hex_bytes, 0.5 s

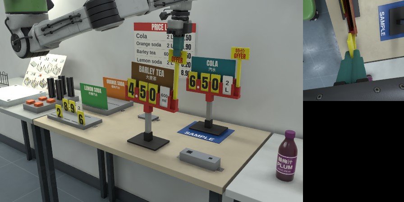R 97 158 1118, -5 100 3, 61 0 79, 4. Base. Camera 1389, -1 30 96, 100 2 0

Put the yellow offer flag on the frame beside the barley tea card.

7FB7FD8A1800800800FF9800800800
